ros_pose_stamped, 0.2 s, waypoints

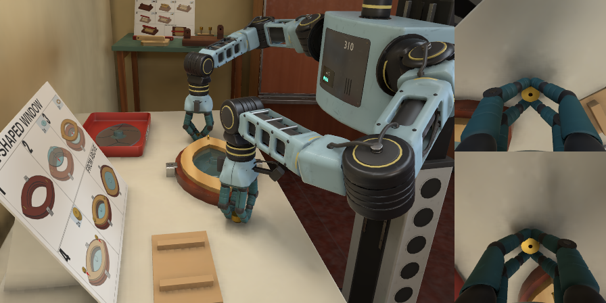R 384 -339 18, 0 0 -100, -95 31 0, 0, tips 19 -5 131, 19 7 131, -19 7 130, -19 -6 130. L 384 122 18, 0 1 -100, 62 78 0, 0, tips 19 7 130, 19 -7 130, -19 -6 131, -19 6 131. Base. Camera 601 845 493, -23 -89 -40, -97 24 3
right_pose: {position: {x: 0.3843, y: -0.3392, z: 0.0179}, orientation: {x: -0.588, y: 0.809, z: -0.002, w: 0.001}}
right_gripper: {position: 0.0000}
right_thumb: {thumb_x: 0.0195, thumb_y: -0.0049, thumb_z: 0.1307}
right_index: {index_x: 0.0186, index_y: 0.0074, index_z: 0.1309}
right_middle: {middle_x: -0.0186, middle_y: 0.0070, middle_z: 0.1296}
right_ring: {ring_x: -0.0186, ring_y: -0.0063, ring_z: 0.1300}
left_pose: {position: {x: 0.3839, y: 0.1222, z: 0.0183}, orientation: {x: -0.331, y: -0.944, z: -0.003, w: 0.001}}
left_gripper: {position: 0.0000}
left_thumb: {thumb_x: 0.0189, thumb_y: 0.0072, thumb_z: 0.1297}
left_index: {index_x: 0.0186, index_y: -0.0068, index_z: 0.1298}
left_middle: {middle_x: -0.0186, middle_y: -0.0059, middle_z: 0.1308}
left_ring: {ring_x: -0.0186, ring_y: 0.0064, ring_z: 0.1307}
base: {forward: 0.0000, left: 0.0000, turn_left: 0.000}

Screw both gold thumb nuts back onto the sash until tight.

right_pose: {position: {x: 0.3843, y: -0.3398, z: 0.0312}, orientation: {x: -0.588, y: 0.809, z: -0.002, w: 0.001}}
right_thumb: {thumb_x: 0.0191, thumb_y: 0.0021, thumb_z: 0.1279}
right_index: {index_x: 0.0186, index_y: -0.0031, index_z: 0.1257}
right_middle: {middle_x: -0.0186, middle_y: -0.0012, middle_z: 0.1257}
right_ring: {ring_x: -0.0186, ring_y: 0.0026, ring_z: 0.1259}
left_pose: {position: {x: 0.3838, y: 0.1216, z: 0.0319}, orientation: {x: -0.331, y: -0.944, z: -0.003, w: 0.000}}
left_thumb: {thumb_x: 0.0186, thumb_y: 0.0020, thumb_z: 0.1274}
left_index: {index_x: 0.0186, index_y: 0.0020, index_z: 0.1262}
left_middle: {middle_x: -0.0186, middle_y: 0.0055, middle_z: 0.1257}
left_ring: {ring_x: -0.0186, ring_y: -0.0045, ring_z: 0.1256}
